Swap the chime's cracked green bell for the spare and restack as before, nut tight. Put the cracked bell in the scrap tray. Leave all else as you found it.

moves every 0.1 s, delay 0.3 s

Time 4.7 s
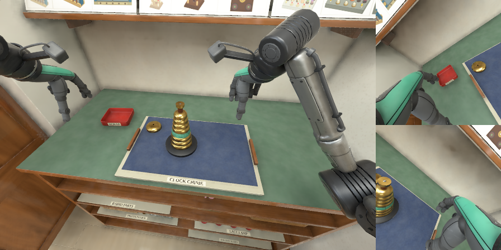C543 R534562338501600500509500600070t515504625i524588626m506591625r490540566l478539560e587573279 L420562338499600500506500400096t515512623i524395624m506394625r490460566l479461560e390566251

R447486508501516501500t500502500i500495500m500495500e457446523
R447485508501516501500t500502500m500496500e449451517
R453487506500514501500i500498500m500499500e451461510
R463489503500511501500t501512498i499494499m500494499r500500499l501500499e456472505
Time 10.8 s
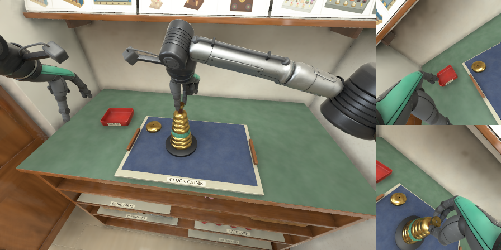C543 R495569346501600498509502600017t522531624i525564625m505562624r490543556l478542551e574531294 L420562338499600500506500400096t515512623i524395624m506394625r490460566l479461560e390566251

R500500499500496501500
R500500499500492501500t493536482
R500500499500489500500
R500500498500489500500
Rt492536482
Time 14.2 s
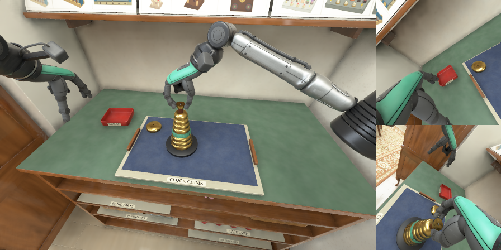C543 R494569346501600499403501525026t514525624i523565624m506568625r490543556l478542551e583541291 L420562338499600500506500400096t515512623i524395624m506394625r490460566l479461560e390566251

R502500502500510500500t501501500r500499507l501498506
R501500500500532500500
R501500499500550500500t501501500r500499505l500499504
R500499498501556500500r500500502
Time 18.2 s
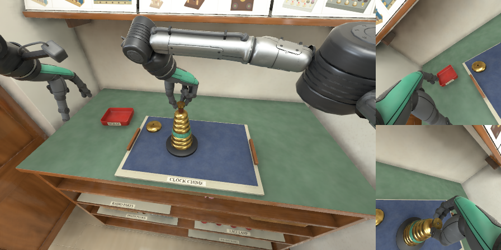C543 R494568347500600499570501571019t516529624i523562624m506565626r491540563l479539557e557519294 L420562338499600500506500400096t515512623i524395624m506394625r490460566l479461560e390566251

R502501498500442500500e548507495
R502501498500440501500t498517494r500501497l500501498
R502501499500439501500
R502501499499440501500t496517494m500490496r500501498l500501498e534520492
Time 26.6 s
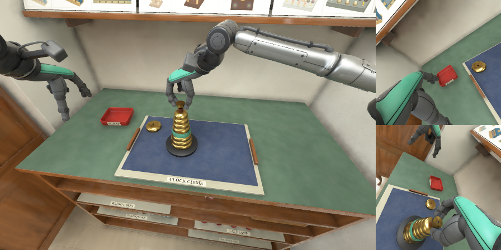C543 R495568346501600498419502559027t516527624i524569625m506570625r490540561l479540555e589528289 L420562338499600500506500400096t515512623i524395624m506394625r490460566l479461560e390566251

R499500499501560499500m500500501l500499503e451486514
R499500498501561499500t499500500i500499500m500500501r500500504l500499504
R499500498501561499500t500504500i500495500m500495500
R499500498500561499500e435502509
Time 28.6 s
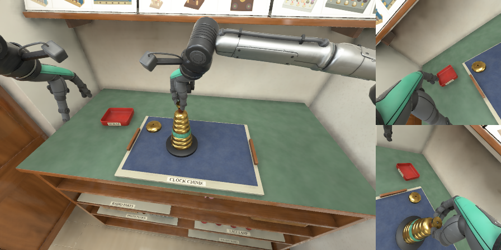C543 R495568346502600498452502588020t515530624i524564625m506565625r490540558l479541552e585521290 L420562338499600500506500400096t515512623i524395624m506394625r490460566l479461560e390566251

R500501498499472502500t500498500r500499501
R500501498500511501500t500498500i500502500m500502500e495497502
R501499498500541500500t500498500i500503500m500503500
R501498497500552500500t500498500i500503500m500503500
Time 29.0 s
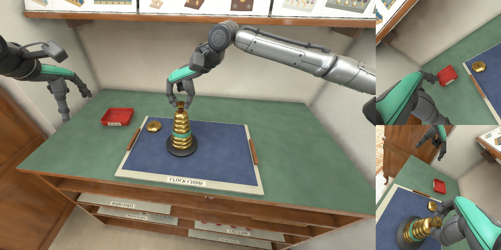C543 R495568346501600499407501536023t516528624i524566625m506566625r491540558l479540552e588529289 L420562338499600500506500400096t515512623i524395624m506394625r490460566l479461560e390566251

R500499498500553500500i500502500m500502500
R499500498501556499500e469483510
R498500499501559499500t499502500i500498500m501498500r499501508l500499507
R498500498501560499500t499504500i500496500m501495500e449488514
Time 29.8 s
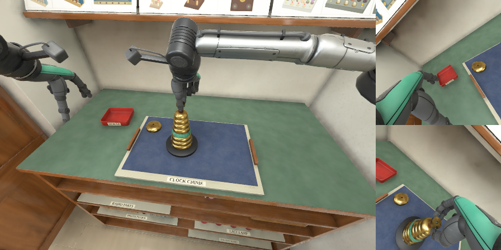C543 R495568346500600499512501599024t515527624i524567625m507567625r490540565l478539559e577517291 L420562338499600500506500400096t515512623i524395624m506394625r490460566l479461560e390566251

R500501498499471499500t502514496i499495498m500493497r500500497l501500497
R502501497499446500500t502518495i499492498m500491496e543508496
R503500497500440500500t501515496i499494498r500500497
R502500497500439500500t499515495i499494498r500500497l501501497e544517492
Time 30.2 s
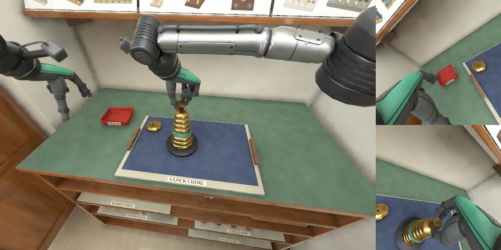C543 R495568346500600499554501584022t515528624i523565625m506566625r490540566l479539559e562515293 L420562338499600500506500400096t515512623i524395624m506394625r490460566l479461560e390565251

R502501498500440500500i499493498
R502501498499442501500r500500497e525523495
R502501498499445501500t498512496i499494498m500492497l500500498
R502501498499447501500t499506499i500497499m500496499r500500499l500500499
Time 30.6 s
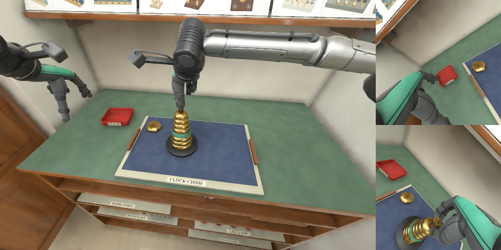C543 R495568346501600498475502597020t517530624i523565625m506565625r490540562l479540556e580518290 L420562338499600500506500400096t515512623i524395624m506394625r490460566l479461560e390565251

R501501498499447501500t501500500i500501500m500499500r500500501l500500501
R501501498500465502500t500499500m500501500
R500501498500503502500t500498500i500501500m500501500e494501503
R501500498500536500500t499498500i500502500m500503500
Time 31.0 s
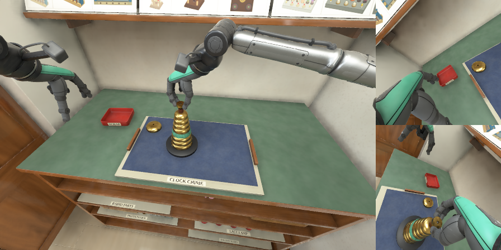C543 R495568346502600498416502554020t517530624i524565625m506566625r490540560l479540554e589525289 L420562338499600500506500400096t515512623i524395624m506394625r490460566l479461560e390566251

R500499498500550500500t500498500i500503500
R499499498501553500500t500498500
R499500498501555500500i499501500
R499500498500558500500t499498500r500500501l500500501e461484512
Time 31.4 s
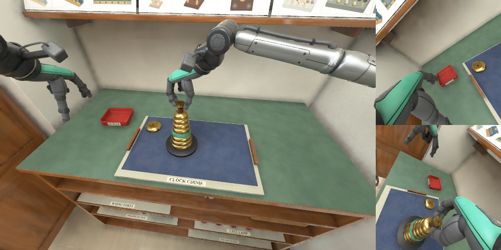C543 R495568346501600498422502562026t517528624i524568625m506569625r490540561l479540555e589526288 L420562338499600500506500400096t515512623i524395624m506394625r490460566l479461560e390566251

R499501498500560500500m500501500r500500502l500500502
R498500498500561499500t498499500m500498500r500500505l500499504e441490514
R498500497500561499500t498503500i501496500m500495500
R499500497500559499500
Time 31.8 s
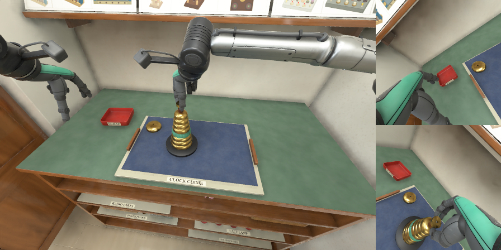C543 R495568346500600498487502599028t517526624i523570625m506569625r490540562l479540556e583518289 L420562338499600500506500400096t515512623i524395624m506394625r490460566l479461560e390566251

R499502496499542499500t499498500m500495500
R500502496499520499500i500496500
Rt500501500i499500500m500498499
Rt501510498i499497499m500496498r500500498l500500499
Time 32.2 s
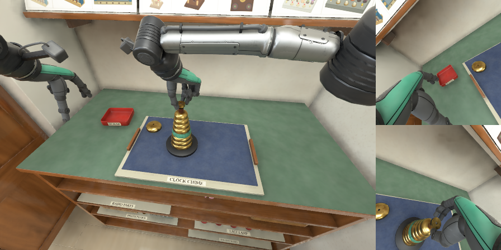C543 R495568346500600500564500577024t515527624i524566625m506566625r490540566l479539559e563514293 L420562338499600500506500400096t515512623i524395624m506394625r490460566l479461560e390566251

Rt502517496i499494498m500493497r500500497l501500497
R499501497t502518496i499492498m500492497
Ri499491498r500500497
R499501498t501515496m499492497r500500497l501501497
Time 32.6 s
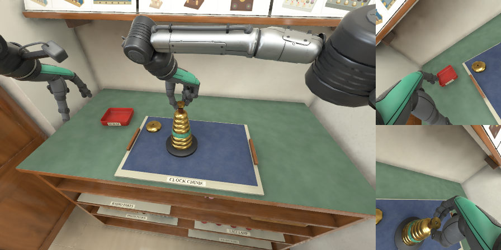C543 R495568346500600499570501571022t515528624i524566625m506564625r490540565l478539559e557515293 L420562338499600500506500400096t515512623i524395624m506394625r490460566l479461560e390566251

Ri498490497
Rr500500497
R499501498m500492497r500500497l500500498
hold
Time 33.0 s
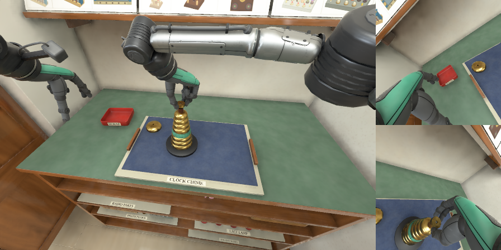C543 R495568346501600499570501571020t515530624i524566625m506563625r490540562l479539555e557515294 L420562338499600500506500400096t515512623i524395624m506394625r490460566l479461560e390566251

hold
R499501498500477500500r500501498l500501498e515499499
R499501499500453500500
R500501498500440501500
R500501498499439501500r499501499l500501499e549514494
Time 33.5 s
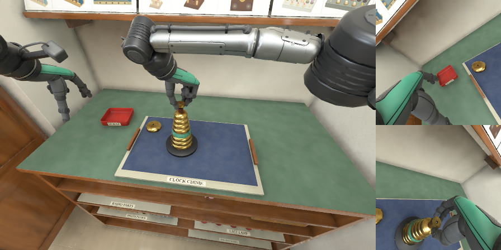C543 R495568346501600499570501571020t514530624i523566625m506563625r490540559l479540553e557515294 L420562338499600500506500400096t515512623i524395624m506394625r490460566l479461560e390566251

R499501498499440500500
R499501497500440500500e533520494
R499502497500443501500r500502499
R500502497499445502500t503514496i500492498m500493497r500501500
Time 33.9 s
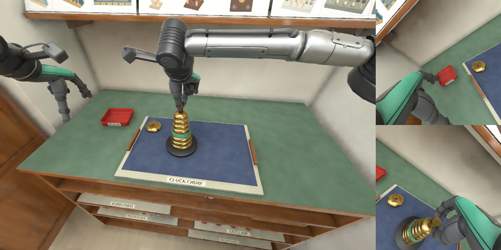C543 R495568346501600498506502600020t514530624i523566625m506563625r490541557l479541551e575516291 L420562338499600500506500400096t515512623i524395624m506394625r490460566l479461560e389566251

R500502497499447501500t501506499i500496499m500497499
R500502496499448501500t500499500i499500500m500501500r500499500
R499502496499466501500t500499500i499501500r500499500e485517509
R500502497499503501500t500498500i500502500m500502500
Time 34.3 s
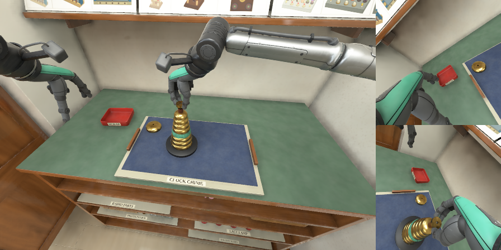C543 R495568346502600499433502574020t513530624i523566625m506563625r490542556l478542551e588522288 L420562338499600500506500400096t515512623i524395624m506394625r490460566l479461560e389566251

R500500497500536500500t500498500i500503500m500502500
R500499497500551500500t500498500i500503500m500503500
R500499498501553500500i500501500e483480504
R499500499500556499500
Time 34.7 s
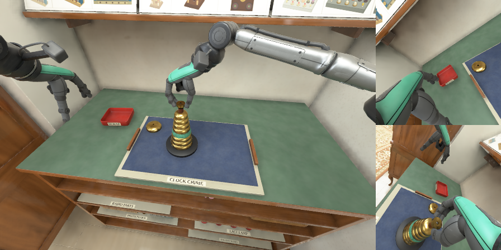C543 R495568346501600498409501541024t513527624i523567625m506565625r490541556l478542551e588527289 L420562338499600500506500400096t515512623i524395624m506394625r490460566l479461560e390566250

R499500499500559499500t502502500i501500500m501499500r500499507l500498506e461481511
R499500498501561499500t502505500i501496500m501496500r500499510l501497509
R500499498501561499500
R500499498501561499500t501499500m500496500e436499512
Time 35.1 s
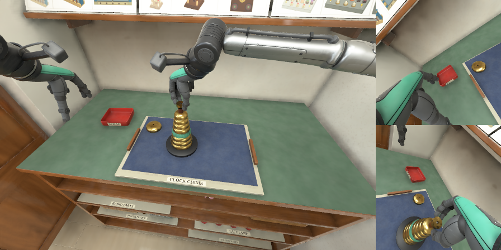C543 R495568346500600498458502591028t513525624i523569625m506568625r490541556l478542551e586518289 L420562338499600500506500400096t515512623i524395624m506394625r490460566l479461560e390566251

R500500498500558499500i500496500m499500500
R500500497500524499500t501505499i499498500m499497499
R500500497500480499500t502515497i499496499m500495498r500500497l500501498e510503500
R502500498500449499500t502520494i498493497m500490496l501500497
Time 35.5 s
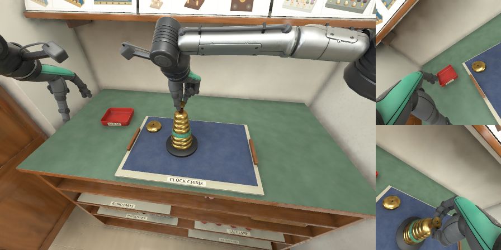C543 R495568346499600498538502592024t514527624i524566625m507566626r490540566l479538559e568513292 L420562338499600500506500400096t515512623i524395624m506394625r490460566l479461560e390566251

R502500498500441500500t501518495i499492497r500500497
R502500499500440500500i499491498r500500497l501500497e544518494
R501500499500440501500i499491498m500490497r500500497
R501500499500442501500m500491497l500500497
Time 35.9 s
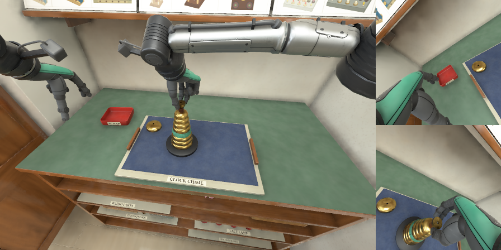C543 R495568346501600498531501595021t516529624i524565625m506566625r490540564l479539558e569512292 L420562338499600500506500400096t515512623i524395624m506394625r490460566l479461560e390565251

R501501499500445501500r500500497l500500498e514525500
R501501499499447501500t500509498i499496499m500495498r500500499l500500499
R501501499499448501500t501500500i501500500m500500499r500500501l500500501
R501501498499459501500t500499500i500501500m500501500
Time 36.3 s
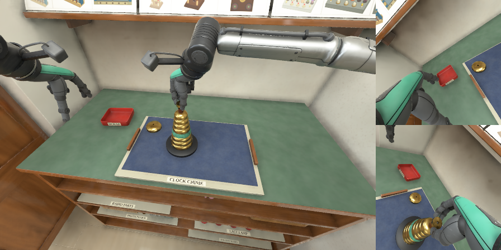C543 R495568346501600498451502587021t516529624i524565625m506565625r490540561l479539555e586519288 L420562338499600500506500400096t515512623i524395624m506394625r490460566l479461560e390566251

R500501498500495501500t499499500i500502500m500502500
R500501498500531501500t499498500i499502500m500503500e497489500
R500499497500550500500t500498500i500503500m500503500
R499499497500553500500t500497500m500503500
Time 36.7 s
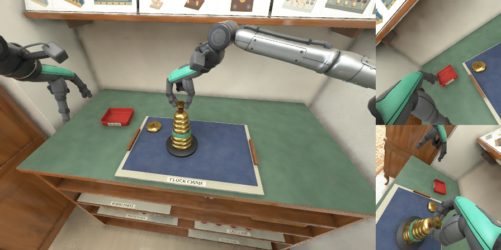C543 R495568346501600499407501537023t517527624i524566625m506566625r490540561l479539555e588527289 L420562338499600500506500400096t515512623i524395624m506394625r490460566l479461560e390566251

R498500498500555500500r500500502l500500502e474481507
R499501499501558500500i500501500
R499500499501560499500r500500502e451483512
R499500498500561499500t499501500i500499500r500500504l500500503
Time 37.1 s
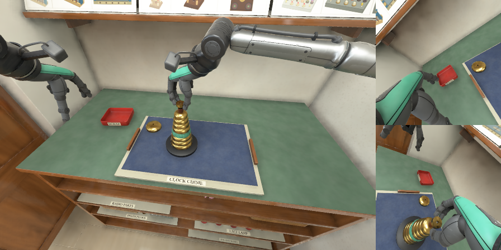C543 R495568346501600498438502579029t516525624i524569625m506569625r490540561l479539555e588520288 L420562338499600500506500400096t515512623i524395624m506394625r490460566l479461560e390566251

R499499498500561499500t499505500i500495500m500495500
R499501497500561499500e436506510
R500501497500547498500t500505500i500495500m500495500
R500501497500524498500t501501500i500499500m500500499
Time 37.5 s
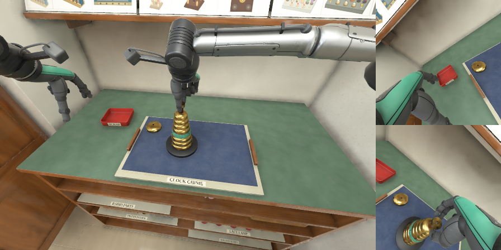C543 R495569346499600498514502599031t516524624i524570625m506570625r490540564l479539557e574512291 L420562338499600500506500400096t515512623i524395624m506394625r490460566l479461560e390566251

Rt501508498i499497499m500496498r500500498l500500499
Rt502514496i499494498m500493497r500500497l501500497
R501500497t501512497m500493498
R501500497500495500500t500512496i499494498r500500497l501501497
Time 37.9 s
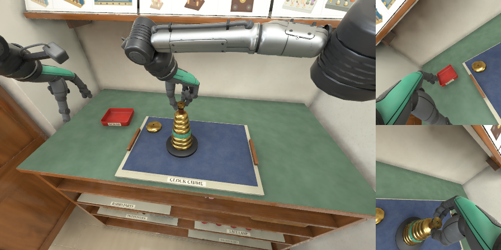C543 R495569346500600499570501572023t515527625i524565626m506566626r490540566l478539559e557512293 L420563338499600500506500400096t515512623i524395624m506394625r490460566l479461560e390566251

R501500498499475500500t500514496i499493498m499492498r500500497l501501497
R501500498499454501500t500516495i499492498m499491497e538503498
R502500498500442501500t500510498i499495499m500494498r500500497l500500498
R501500498500440501500t500512497i499495499r500500497l500500498e547512494
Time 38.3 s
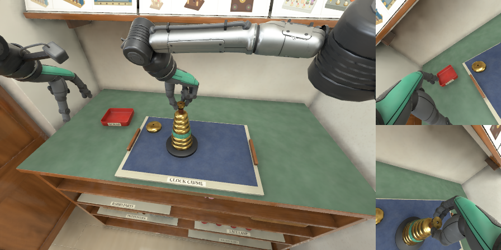C543 R495569346501600499568500573020t516529624i524564625m507566625r490540563l479539556e557512293 L420562338499600500506500400096t515512623i524395624m506394625r490460566l479461560e390566251

R501500498500439500500t500514496i499494498m500493497l500500498
R501501498500440501500t499516495i499492498m500492497r499501497l500501498e534522495
R501501499500443501500
R501501498500446501500t499515496
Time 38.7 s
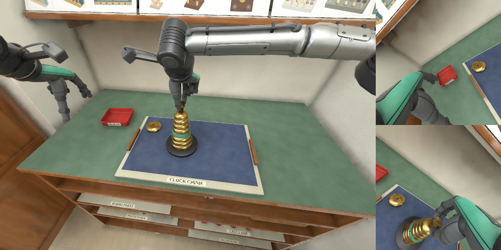C543 R495568346501600498504502600020t516529624i524564625m506565625r491540560l479540553e575513290 L420562338499600500506500400096t515512623i524395624m506394625r490460566l479461560e390566251

R501501499499447501500t500506498i499497499m500497499r500500501
R501501499499447501500t501500500i500501500m499500500r501499501l500499501
R501501498499469502500t501499500m500501500e487529510
R501501498500507502500t500499500i500502500m500502500
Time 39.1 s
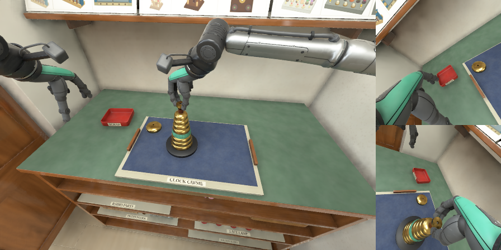C543 R495569346502600499432502573020t515530624i524564625m507565625r490541557l479541552e588520288 L420562338499600500506500400096t515512623i524395624m506394625r490460566l479461560e390566251

R502500498500539500500t499498500i500503500m500503500
R501498497500551500500t499496500i500504500m500504500
R500498497501553500500t499497500
R499500498500555500500m500501500e471482509
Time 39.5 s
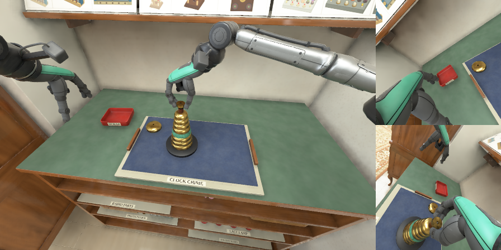C543 R495568346501600498409501542024t517527624i524566625m506567625r491540558l478540552e588528289 L420562338499600500506500400096t515512623i524395624m506394625r490460566l479461560e390566250

R499501499500558499500t499503500i500498500m500498500r499501508l500499507
R499500498500560499500t499505500i500495500m500496500
R498500497501561499500m500496500e441492514
R498501497500561499500t500505500i500495500m500496500r500500502
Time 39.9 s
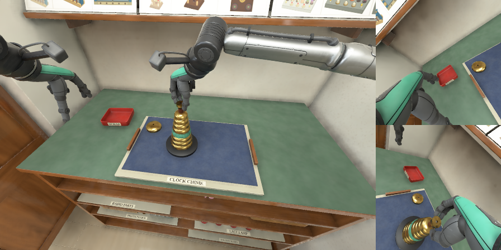C543 R495568346500600498460502592030t516524624i524570625m506570625r491540558l478540552e586520289 L420562338499600500506500400096t515512623i524395624m506394625r490460566l479461560e390566251

R499501497500556499500t501500500m500496500
R499501497499519499500t502508498i499497499m500498499r500500499e473503504
R500501498499475499500t503515496i498494498m500496498r500500497l501501498
R502501498499447500500t503517495i498493497m500495497l501501497
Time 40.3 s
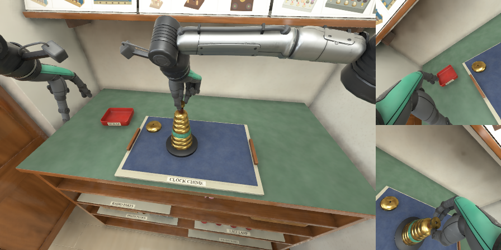C543 R495568346500600499541501591024t513527625i524565626m506566625r490540566l478539559e567514293 L420562338499600500506500400096t515512623i524395624m506394625r490460566l479461560e390566251

R502501497499440501500t502514496i499494498m500496498r500500497e548513494
R501501498499439501500t501515496i499492498m500495499r500500497l501500498
R500501498500439500500t500516495i499490497m500495498r500500497l501500498
R501501498500442501500t499516495i499489497m500494498r500500497l500500498
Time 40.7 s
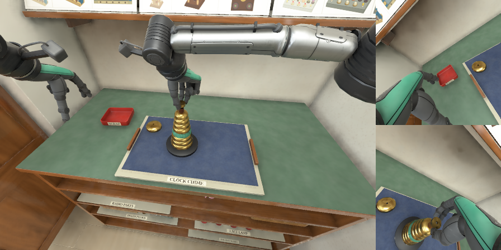C543 R495568346501600498529501596021t515529624i523565625m506564624r490540564l479539558e570514292 L420562338499600500506500400096t515512623i524395624m506394625r490460566l479461560e390566251

R501501498499445501500i499490497e514525499
R501501498499447501500t500507498i499495499m500497499r500500499
R501501497499447501500t501499500i499500500m500499500r500500501l500500501
R501501497499462502500t501499500i499501500m500501500
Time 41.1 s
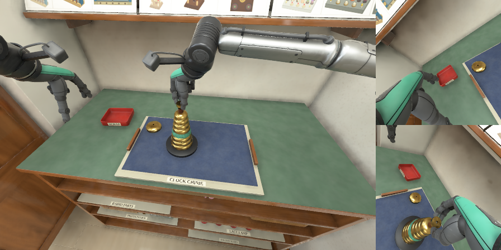C543 R495568346502600499449502586020t515530624i524565625m506565624r490540561l479540555e587521289 L420562338499600500506500400096t515512623i524395624m506394625r490460566l479461560e390566251

R500501497499499502500t501498500i500501500m500501500e491504505
R500501497500533500500t500497500i500502500m500502500e498487499
R500500496500549500500t500496500i500503500m500503500
R499499497501552500500i500503500m500503500
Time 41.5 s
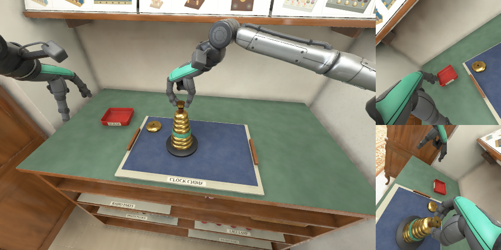C543 R495567346501600499407501537023t516529624i524567626m506565625r490540561l479540555e588528289 L420562338499600500506500400096t515512623i524395624m506394625r490460566l479461560e390566251

R499500498500555500500e475481507
R499500499500558500500
R499500499500560499500i500499500r500500502l500500502
R498500498501561499500t499500501i500498500r500500505l500499504e442492514
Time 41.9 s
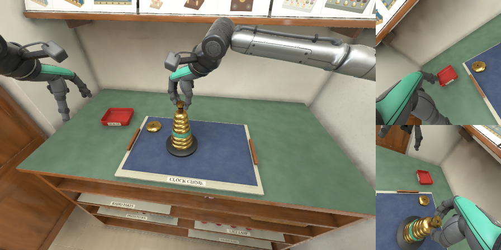C543 R495568346501600498440502580030t516525624i524570626m506570625r490540561l478540555e588521288 L420562338499600500506500400096t515512623i524395624m506394625r490460566l479461560e390566251

R498501497500561499500t499504501i500494500m500496501
R499501497500560499500i500494499m500496500e435503510
R500501496499544499500t500506500i500494500m500495501
R500501496500522498500t501503499i500499500m500499500
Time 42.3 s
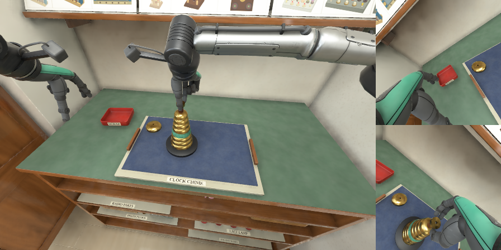C543 R495568346499600498517502599031t516524624i524570626m506570625r490540563l478539557e574514291 L420562338499600500506500400096t515512623i524395624m506394625r490460566l479461560e390566251

R501502497499506499500t501508498i499497499m500498499r500500499
R501501497t502515496i499493498m500494497r500500497l501501498
Rt502519494i498490497m500492496l501501497
R500501498500493500500r500500497
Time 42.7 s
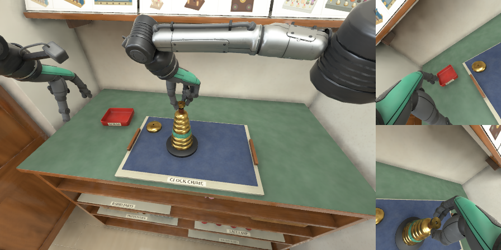C543 R495568346500600499570501572023t514527625i524565626m506566626r490540566l478539559e558514293 L420562338499600500506500400096t515512623i524395624m506394625r490460566l479461560e390566251

R501501498500472500500t501519494i498489497m499492497r500500497l501500498
R501500498500452500500r500500497l500500498e539503497
R502500498499441500500t501518495r500500497l500500498
R501501498499439500500r500500497l500500498e547512493
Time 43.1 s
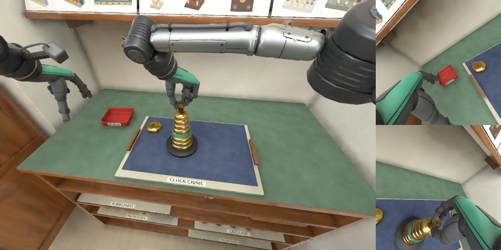C543 R495568346501600499568501573021t515529624i524565625m507565624r490540563l479540557e558514293 L420562338499600500506500400096t515512623i524395624m506394625r490460566l479461560e390566251

R501501498499439501500
R501501498500441501500r500501498l500501498
R502501498500443501500
R501501498500446501500t500514496i499491497m500494498e510525501
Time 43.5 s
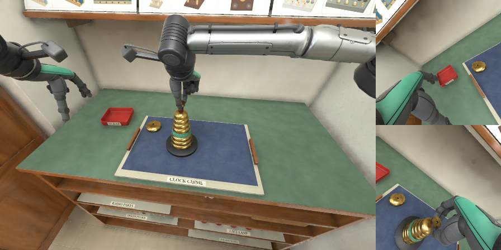C543 R495568346501600498502502600020t515529624i524565625m506565625r490540559l479540554e576514291 L420562338499600500506500400096t515512623i524395624m506394625r490460566l479461560e390566251

R501502498499447501500t500505499i500496499m500497499l500499500
R501502497499448501500t500499500i500501500m500501500r500499501l500499501
R501502497499472502500t500499500
R500501497500511501500t500498500i499502500m500501500
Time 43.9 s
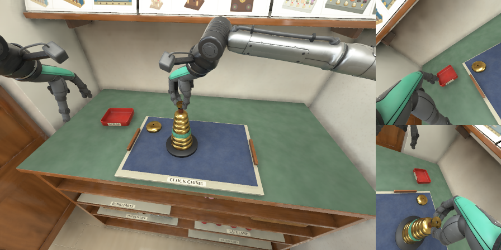C543 R495568346502600499430502572020t515530624i524565626m506565625r491541558l479541552e589522288 L420562338499600500506500400096t515512623i524395624m506394625r490460566l479461560e390566251

R500500498500541500500t500498500i500502500m500502500e497483499
R500499498500551500500t500496500i500504500m500504500
R500499498500553500500
R499500498501556500500m500501500e471480508
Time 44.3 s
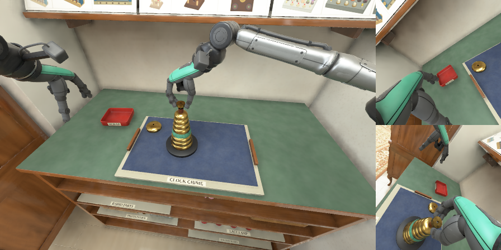C543 R495568346501600498410501543024t515528624i524567626m506567625r491540559l478540553e589527288 L420562338499600500506500400096t515512623i524395624m506394625r490460566l479461560e390566250

R498500498501559500500t500504500i500496500m501497500r499500508l501499506
R498500498501560499500t500506500i500494500m501496500
R498500498500561499500i500494500m501496500e441493513
R499500497500561499500t500501500i500495500m500495500r500501502
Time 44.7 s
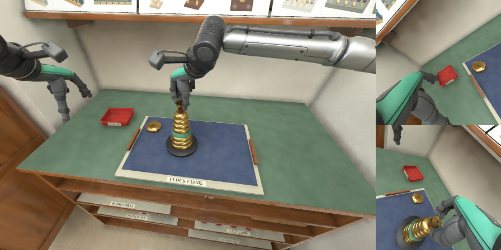C543 R495568346500600498462502592031t515524625i524571626m506571625r491540559l478540553e585517288 L420562338499600500506500400096t515512623i524395624m506394625r490460566l479461560e390566251

R499500497500553499500m500495500
R499502497499514499500t503509498i499496499m500498499r500500499
R500502498499471499500t503516496i499493498m499496498r500500497l500501498e519504499
R502501498499446500500t502521493i498490496m499493496l501500497
